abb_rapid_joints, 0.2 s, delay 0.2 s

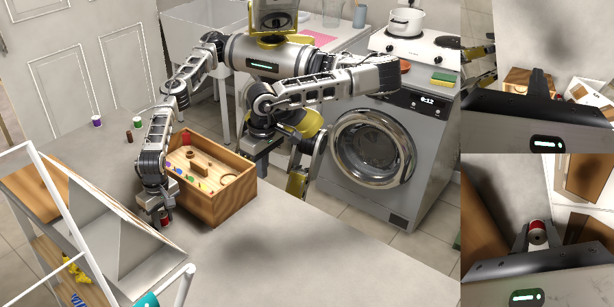R joints 83 -5 -92 24 88 -83 -49, 601 -53 19, 0 0 -100, 98 -20 0, 31. L joints 120 39 -113 92 113 -86 -54, 473 197 202, 0 0 -100, 98 -20 0, 0. Torso joints 391. Base. Camera 1171 576 852, -67 -45 -59, -53 85 -5
T_ROB_R: MoveAbsJ [82.5,-5.3,-92.0,23.5,88.1,-82.7,-49.3], vmax, fine, tool0;
T_ROB_R: g_MoveTo 31.1;
T_ROB_L: MoveAbsJ [120.5,39.1,-113.4,92.0,113.0,-86.2,-54.4], vmax, fine, tool0;
T_ROB_L: g_MoveTo 0.0;
Set_torso [390.8];
Set_base [0.0,0.0,0.0];

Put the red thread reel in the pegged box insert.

T_ROB_R: MoveAbsJ [88.5,-1.9,-94.7,31.4,93.1,-86.3,-45.2], vmax, fine, tool0;
T_ROB_R: g_MoveTo 25.3;
Set_base [0.0,-0.1,0.0];
